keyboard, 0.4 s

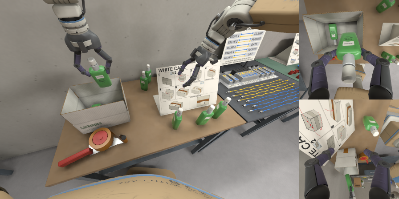R 159 292 399, -41 91 -2, 5 0 -100, 78, tips 0 -47 146, 0 47 147. L -205 224 347, -5 99 14, 96 0 29, 53, tips 0 35 146, 0 -35 146. Base. Head 4 48. Camera 563, 0 75 66, 100 0 0

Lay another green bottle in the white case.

R> a1 L> a20 f4 w22 i1 q1 x15
